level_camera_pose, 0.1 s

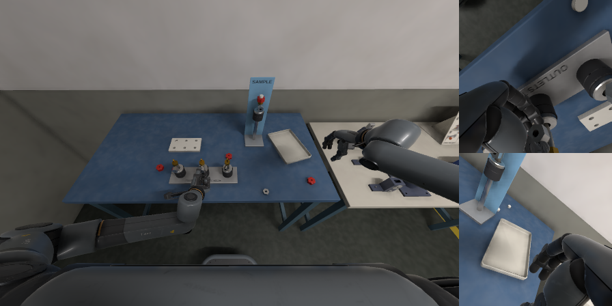R 400 474 376, 0 100 0, 0 0 100, 43, tips 16 17 123, 26 77 124, 6 76 124, -13 40 67. L -131 606 366, 0 0 100, -15 -99 0, 20, tips 17 -28 123, 25 -65 125, 6 -64 124, -14 -42 57. Base. Head 0 52. Camera 697, 0 79 62, 100 0 0
R600618344500600500500500600043t500500500i500500500m500500500r500500500 L467651342500500600485401500020t500500500i500500500m500500500r500500500 B500500500 E500500

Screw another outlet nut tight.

R600619344499600500500500600043t500499500r500500499 L468651342500500600530404500005t501487496i499507498m500507498r500501500
